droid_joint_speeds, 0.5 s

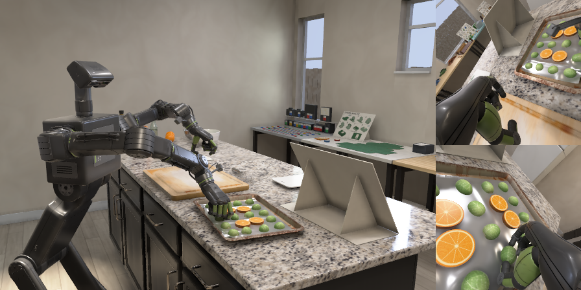R joints 96 5 -118 77 -114 75 -69, 576 -27 7, -1 0 -100, 87 -50 -1, 18, tips 16 22 107, 17 68 108, 6 44 68, -10 41 60, -22 41 54. L joints 125 74 -112 129 73 -72 58, 430 282 178, 1 1 -100, -100 0 -1, 30, tips 16 -16 107, 16 -78 107, 7 -43 74, -10 -40 66, -21 -39 59. Torso joints 455. Base. Camera 870 -1322 534, -22 96 -18, 97 23 0

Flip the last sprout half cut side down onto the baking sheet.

[0.00, 0.00, 0.00, 0.00, 0.00, 0.00, 0.00, 0.71, -0.001, -0.009, 0.001, -0.002, 0.019, 0.000, 0.000, 0.000, 0.010, 0.001, -0.003, 0.007, 0.000, -0.003, 0.007, 0.00, 0.00, 0.00, 0.00, 0.00, 0.00, 0.00, 0.69, 0.000, 0.000, 0.000, 0.000, 0.000, 0.000, 0.000, 0.000, 0.000, 0.000, 0.000, 0.000, 0.000, 0.000, 0.000, 0.000, 0.000, 0.000, 0.000]
